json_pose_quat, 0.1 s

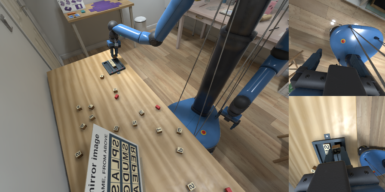R 282 -711 842, 17 -11 -98, -95 25 -19, 25. L 134 211 625, 0 0 -100, -8 -100 0, 94. Base. Camera 777 141 1448, -43 -47 -77, -68 73 -6
{"right": {"position": [0.282, -0.711, 0.842], "rotation": [0.032, -0.607, 0.789, -0.095], "gripper": 0.025}, "left": {"position": [0.134, 0.211, 0.625], "rotation": [0.000, -0.999, 0.041, 0.001], "gripper": 0.094}, "base": [0.000, 0.000, 0.000]}

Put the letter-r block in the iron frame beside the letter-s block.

{"right": {"position": [0.282, -0.709, 0.835], "rotation": [0.026, -0.604, 0.790, -0.102], "gripper": 0.015}}
